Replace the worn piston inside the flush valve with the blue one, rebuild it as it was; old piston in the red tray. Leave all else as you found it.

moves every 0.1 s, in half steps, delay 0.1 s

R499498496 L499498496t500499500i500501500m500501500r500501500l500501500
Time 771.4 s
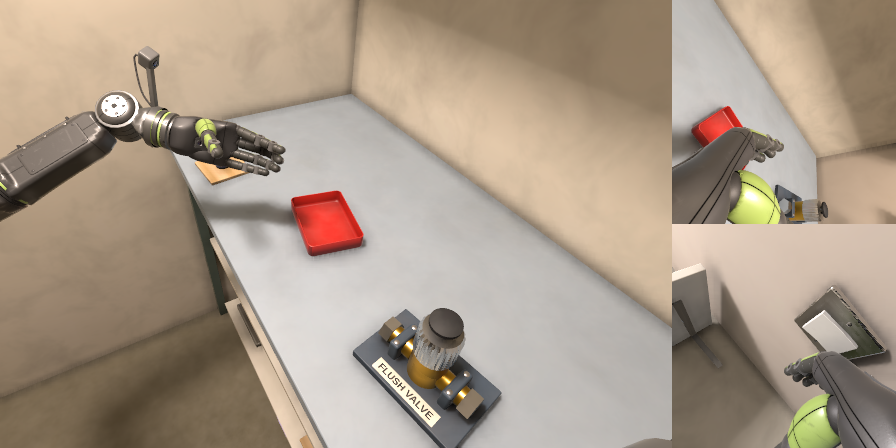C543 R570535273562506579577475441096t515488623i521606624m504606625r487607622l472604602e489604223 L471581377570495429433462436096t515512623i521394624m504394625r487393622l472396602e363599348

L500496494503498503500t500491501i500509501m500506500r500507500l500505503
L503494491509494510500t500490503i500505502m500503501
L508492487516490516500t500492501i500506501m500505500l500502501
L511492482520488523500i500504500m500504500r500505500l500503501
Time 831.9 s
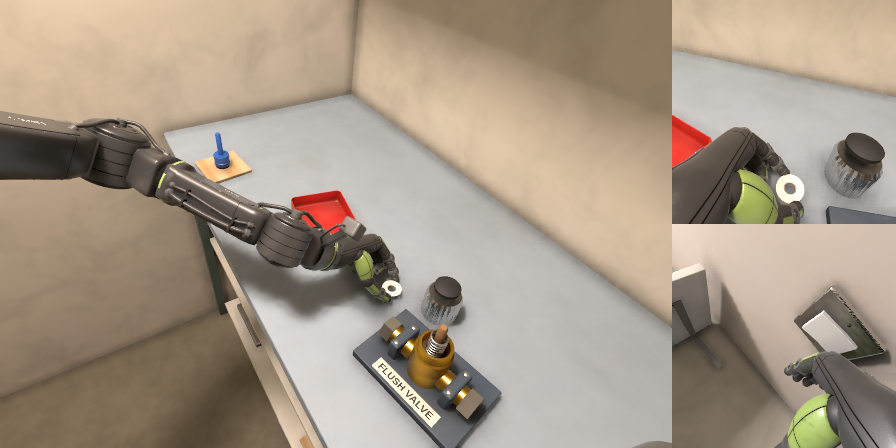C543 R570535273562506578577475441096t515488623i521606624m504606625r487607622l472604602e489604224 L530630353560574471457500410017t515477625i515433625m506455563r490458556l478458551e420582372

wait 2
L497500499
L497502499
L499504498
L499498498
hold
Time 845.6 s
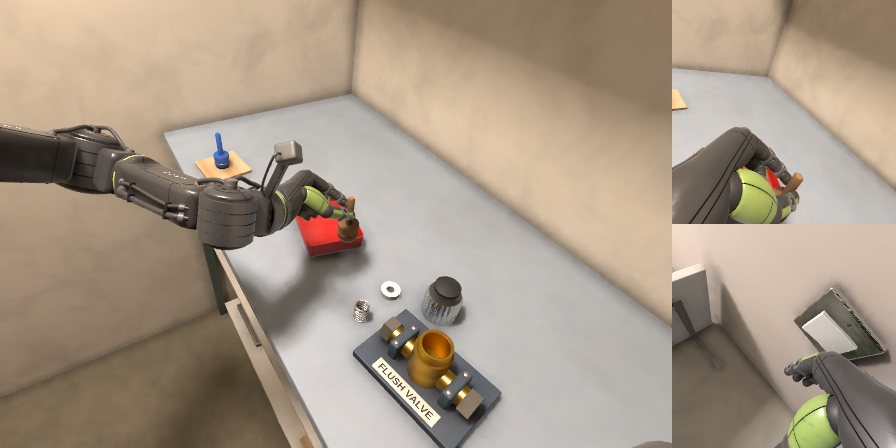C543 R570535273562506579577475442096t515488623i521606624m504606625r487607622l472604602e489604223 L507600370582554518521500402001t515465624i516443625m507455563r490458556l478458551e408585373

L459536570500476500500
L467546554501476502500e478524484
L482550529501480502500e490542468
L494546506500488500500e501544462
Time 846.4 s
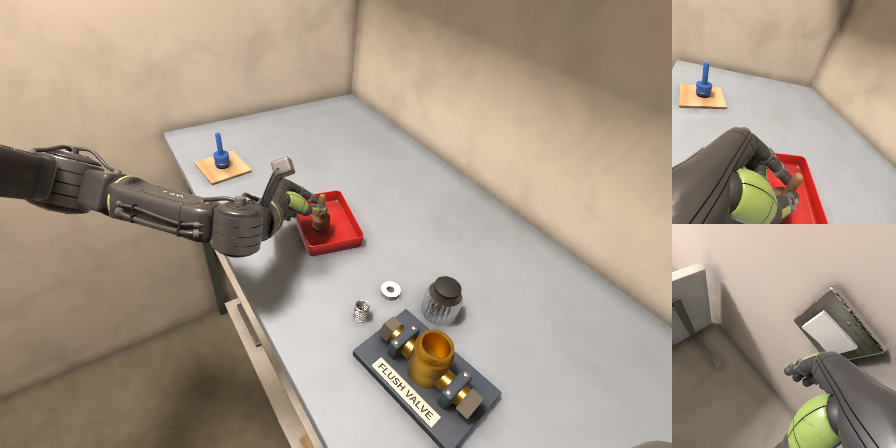C543 R570536273562507578577475441096t515488623i521606624m504606625r487607622l472604602e489604223 L498615388575554538545500411001t515465624i516443625m507455563r490458556l478458551e400593367

hold
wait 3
L499496498
hold
hold
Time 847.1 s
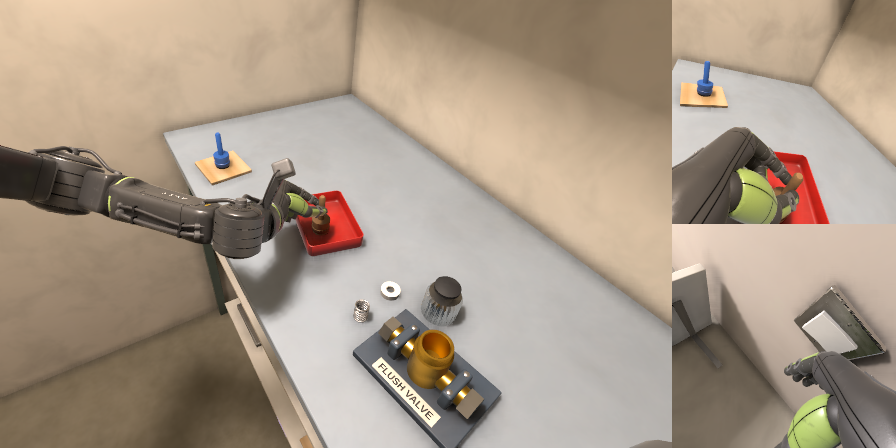C543 R570535273562506578577475441096t515488623i521606624m504606625r487607622l472604602e489604224 L498615387575554538545500411001t515465624i516443625m507455563r490458556l478458551e401593367

hold
hold
L499500498e500508492
L499502498e498514488
Le498514488
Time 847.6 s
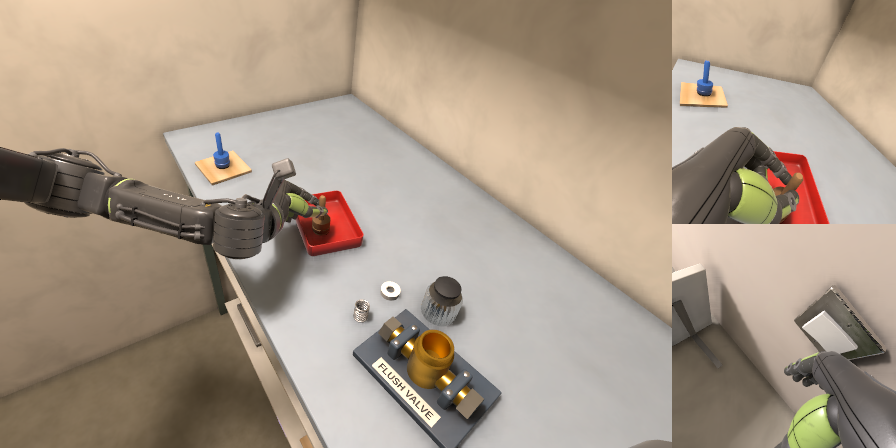C543 R570536273562507578577475441096t515488623i521606624m504606625r487607622l472604602e489604224 L498616387575554538545500411001t515465624i516443625m507455563r490458556l478458551e400594366

L499500498
L499502496
L497502499
L497502499
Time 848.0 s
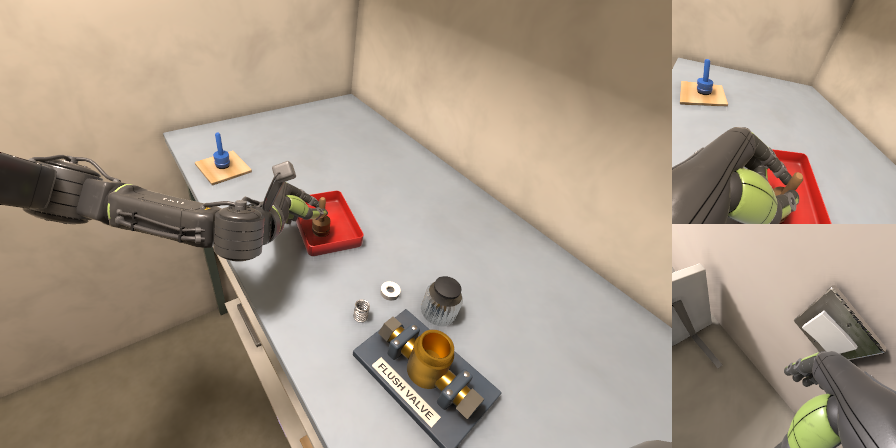C543 R570535273562507578577475441096t515488623i521606624m504606625r487607622l472604602e489604224 L498617387575554538545500411000t515465624i516443625m507455563r490458556l478458551e400595365

L499496498
L499496498
hold
hold
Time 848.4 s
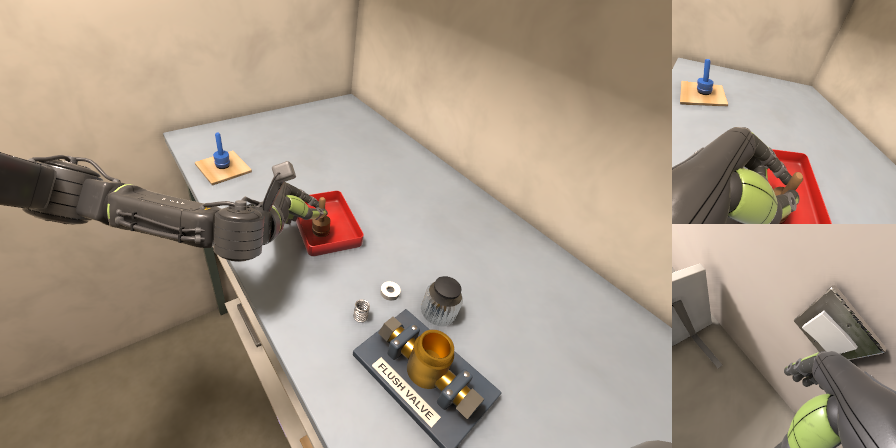C543 R570536273562507578577475441096t515488623i521606624m504606625r487607622l472604602e489604224 L498617387575554538545500411000t515465624i516443625m507455563r490458556l478458551e400595365

hold
hold
L499498498500498500500t501496499i501504499
Lt501500500i500501500
Lt500502500i500498500
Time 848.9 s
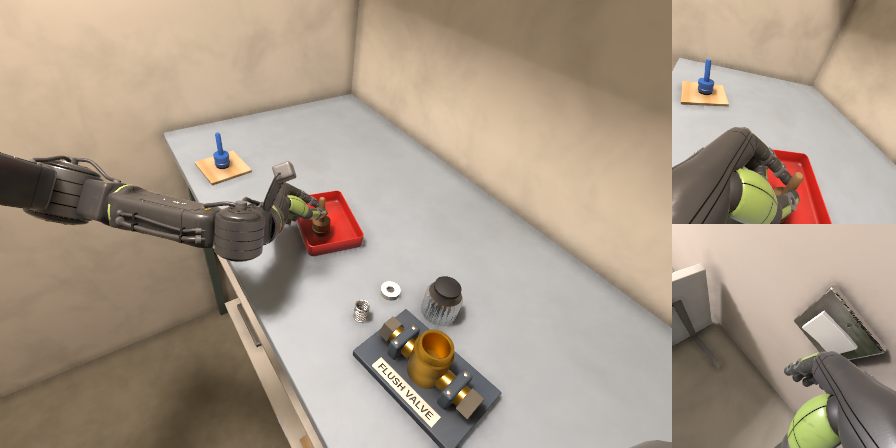C543 R570535273562506578577475441096t515488623i521606624m504606625r487607622l472604602e489604224 L498617387575554538546500411001t516465624i516443625m507455563r490458556l478458551e400596365

L497496499500502500500t499504500i499496500
L490496495t499509500i499490500m500500502r500501502l500501501
L480498490i499490500m500503504r500503503l500500503
L463498482502498499500m500501507r500501506l500501503
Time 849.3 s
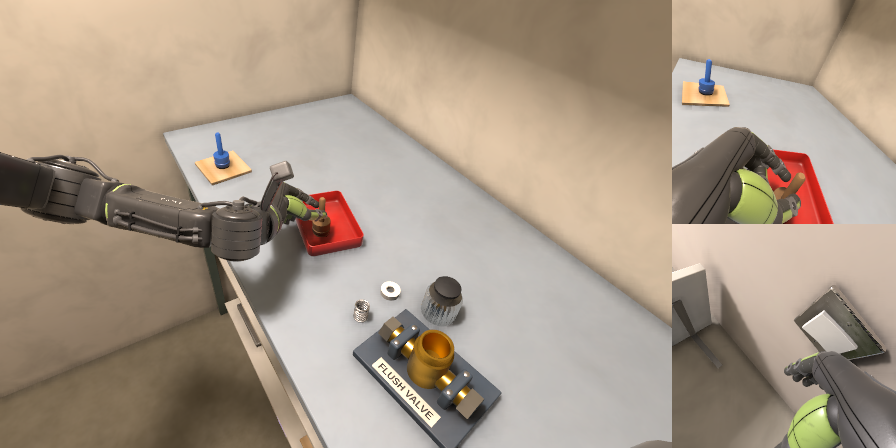C543 R570536273562507578577475441096t515488623i521606624m504606625r487607622l472604602e489604224 L496616386575554538545500411013t515473624i515434625m507456565r490459558l478459552e398595365

L443496478502494499500m500500504r500501504l501503504e456518480
L423494482500484500500m500500503r500500503l501502505e447534458
L413492490500474500500m499500502r500500502l500500503e447542443
L414490500502468499500r500500502l500499503e457540438
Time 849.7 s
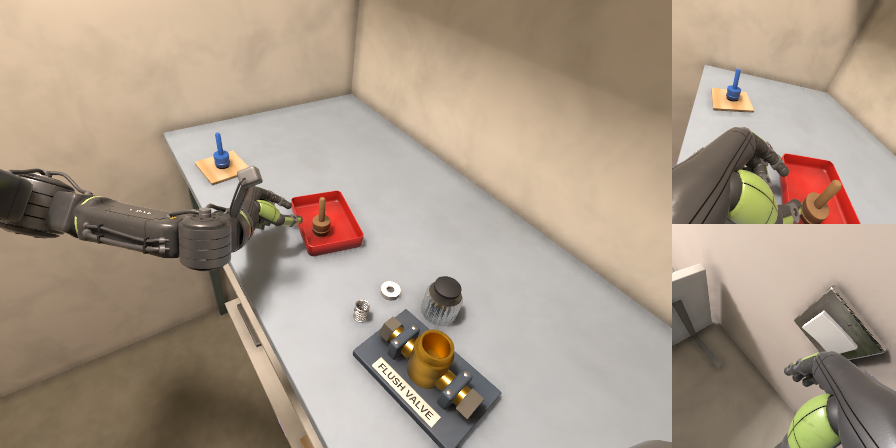C543 R570535273562506579577475442096t515488623i521606624m504606625r487607622l472604602e489604224 L483616383572554544552500415016t515475624i515431625m507457569r490460562l479461557e390599361

L419492509502466499500m500500502r500500502l500500502e468536437
L426492519502464499500m500500502r500500502e477532440
L429492529502464499500m500500502r500500502e486530442
L433492540500464500500m500500502e495528439
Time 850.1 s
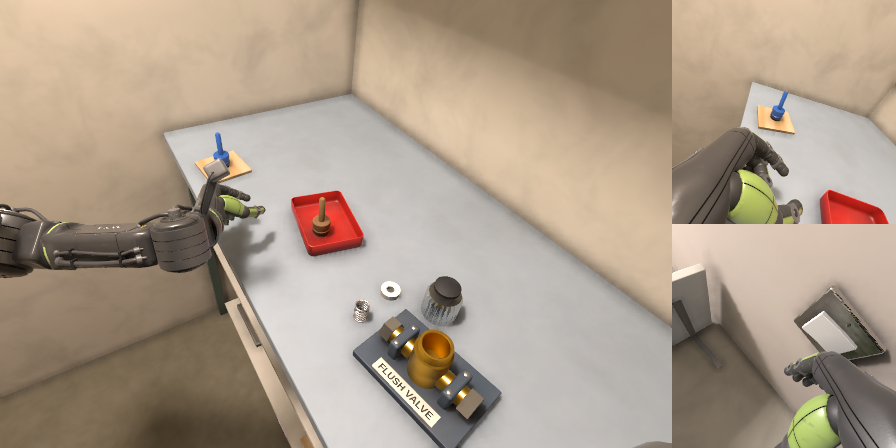C543 R570535273562506579577475441096t515488623i521606624m504606625r487607622l472604602e489604224 L465614387559553561572500430016t515475624i515431625m506457572r490460565l478461559e382607348

L438490549500464500500m500499502e507528437
L441490560502464499500e523526440
L444492570503466501500e536522453
L451492576503468501500e538510488
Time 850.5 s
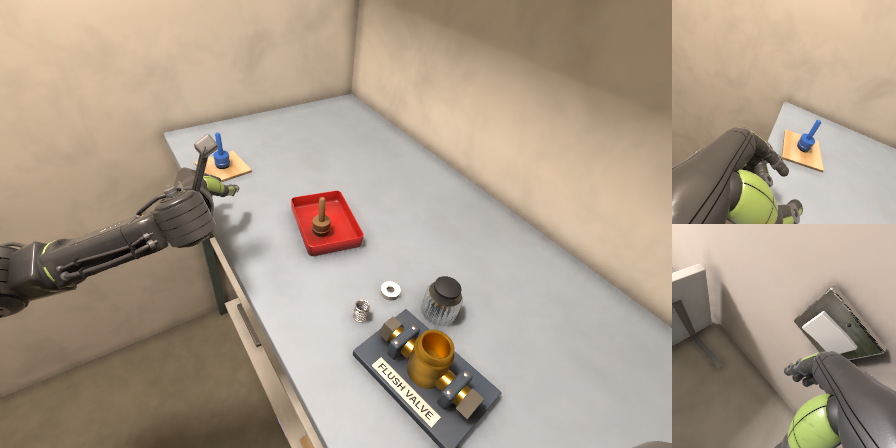C543 R570536273562507578577475441096t515488623i521606624m504606625r487607622l472604602e489604224 L451613400541553574588500452017t515475624i515431625m506457574r490460566l478461560e383612334

L454492581502468499500e536498520
L459490582502468499500e537492532
L461490577500472500500e548496520
L471492560500478500500e542496512
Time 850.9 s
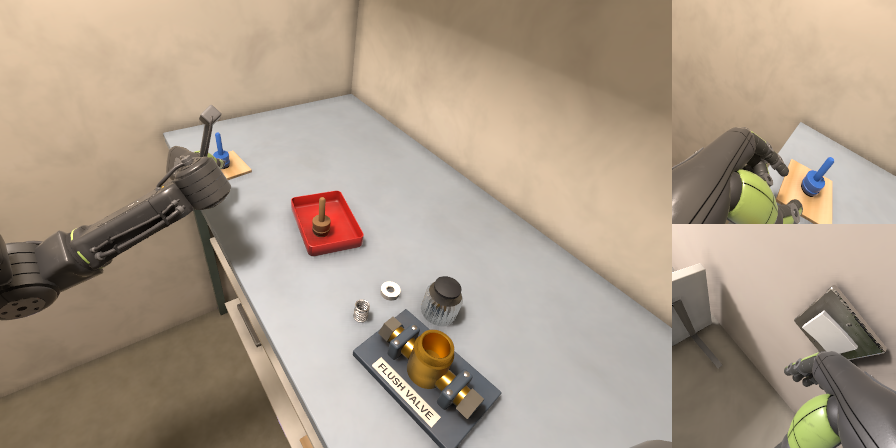C543 R570535273562507579577475442096t515488623i521606624m504606625r487607622l472604602e489604224 L441611418522553582597501474017t515475624i515431625m506457574r490460566l478461560e391613336

L480494538500484500500
L489494518
hold
hold
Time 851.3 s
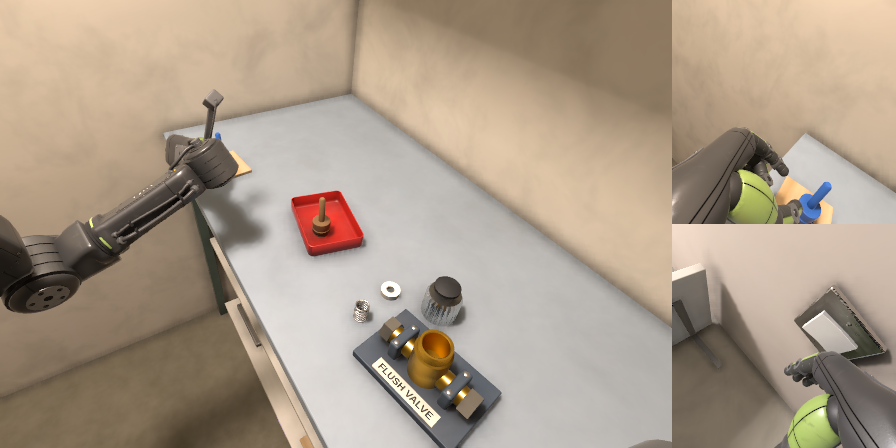C543 R570535273562507578577475441096t515488623i521606624m504606625r487607622l472604602e489604224 L437611426514553584599500483017t515475624i515431625m506457574r490460566l478461560e397612338

hold
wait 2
L507508515
L513518534
L515520548
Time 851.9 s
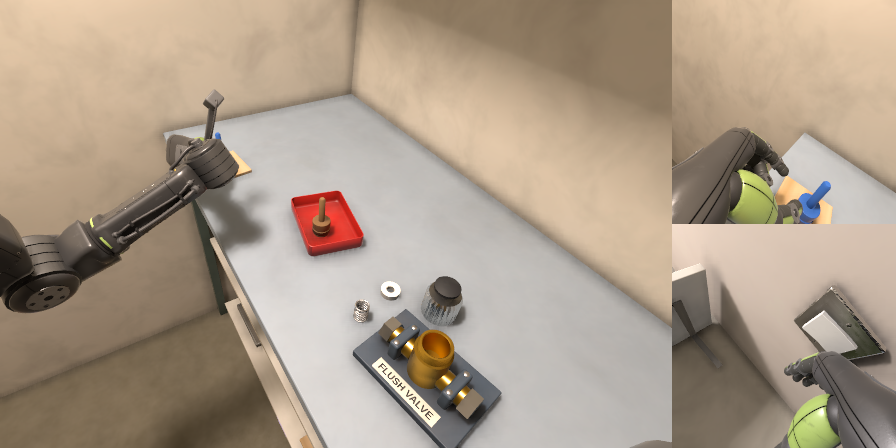C543 R570535273562506578577475441096t515488623i521606624m504606625r487607622l472604602e489604224 L438612428514553584599501483017t515475624i515431625m506457574r490460566l478461560e399611340

L516516550499500498500
L509506537
L503498522
L499496509
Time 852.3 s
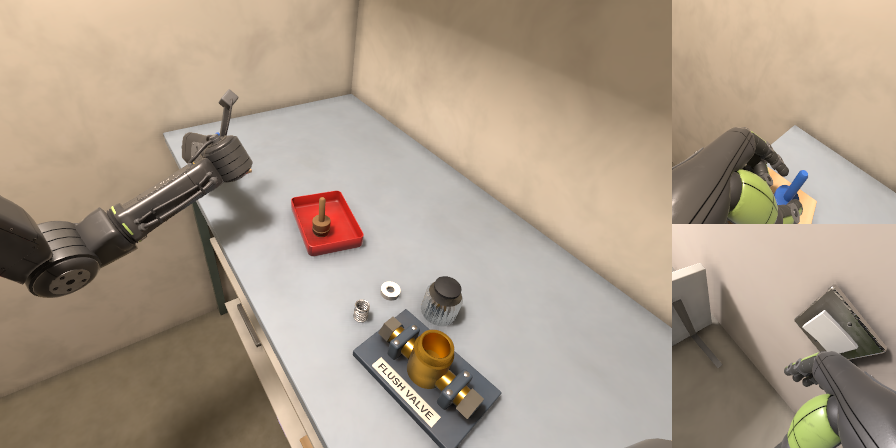C543 R570536273562507578577475442096t515488623i521606624m504606625r487607622l472604602e489604224 L441615438514553584599500483017t515475624i515431625m506457574r490460566l478461560e403609345

hold
hold
hold
Lt500496500i500504500
hold
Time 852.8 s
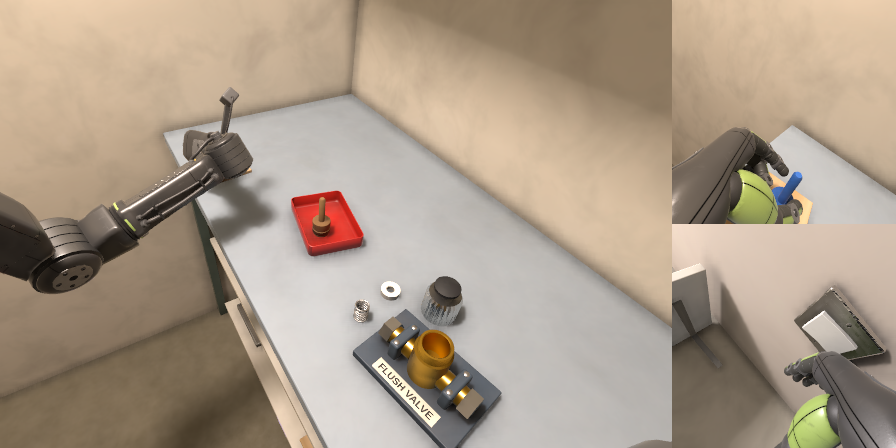C543 R570535273562507578577475441096t515488623i521606624m504606625r487607622l472604602e489604224 L440615439514553584599500483017t515475624i515431625m506457574r490460566l478461560e403609345

Li500505500
Lt500497500i500505500
Lt500497500i500505500
Li500505500
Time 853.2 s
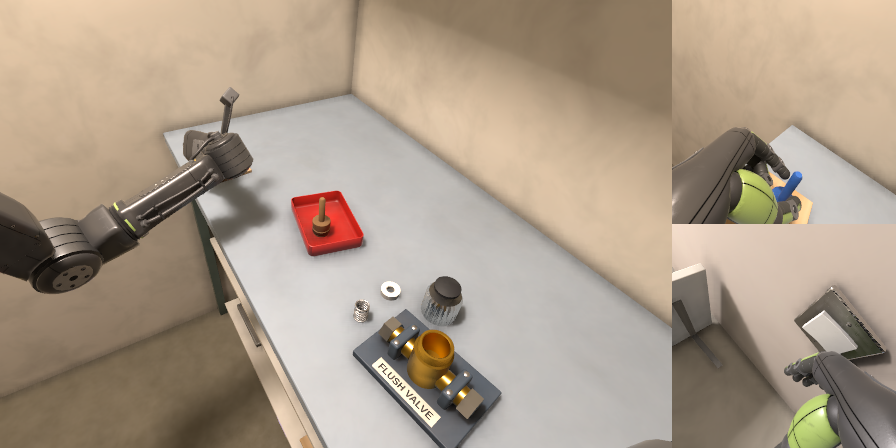C543 R570535273562507578577475441096t515488623i521606624m504606625r487607622l472604602e489604224 L440615439514553584599500483009t515471624i515437625m506457574r490460566l478461560e403609345

Lt500497500i501505500
Lt500497500i501505500
Lt500497500
Lt500497501i500502500
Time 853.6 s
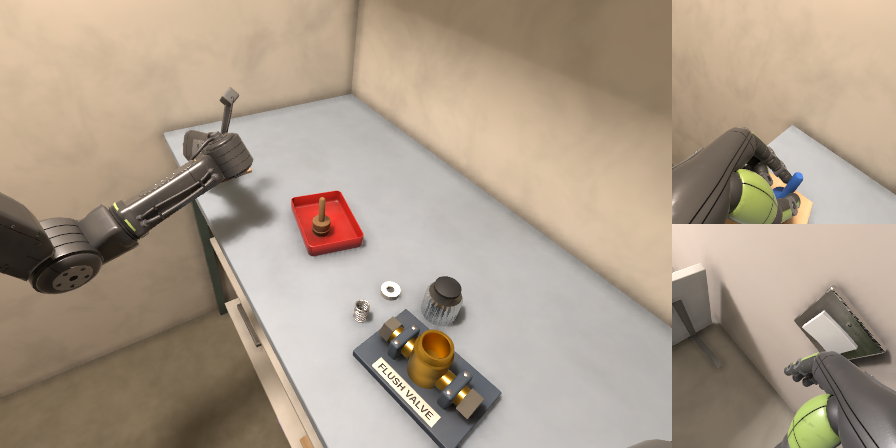C543 R570535273562507578577475441096t515488623i521606624m504606625r487607622l472604602e489604224 L440615439514553584599500483004t515468624i516442626m506457574r490460566l478461560e403609345

Lt500501500
Lt500497499i500505498
Lt501493497i502510496m500500497r500500497l501500497
Lt501490497i502510496
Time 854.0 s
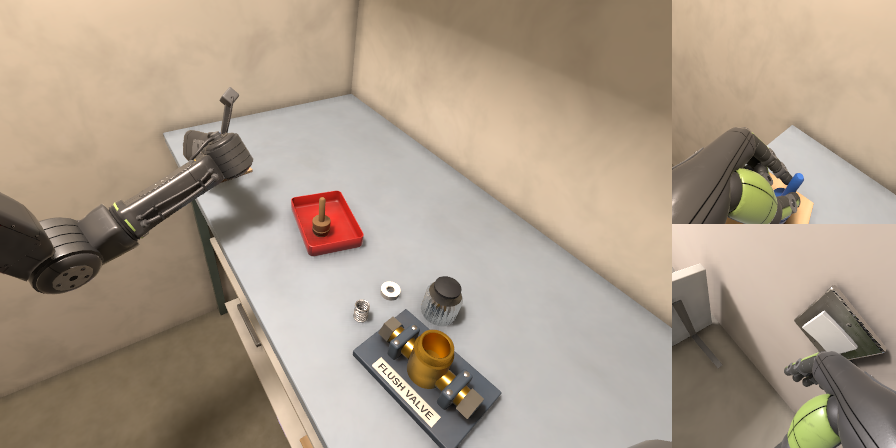C543 R570535273562507578577475441096t515488623i521606624m504606625r487607622l472604602e489604224 L440615439514553584599500483003t515467624i516443626m506457574r490460566l478461560e403609345

L499494498m500500497r500500497
L499484498500502500500i501507498m500500497r500500497l501500497
L501468496502506499500m500500497
L507454487502514499500m500500497r500500497e481500506
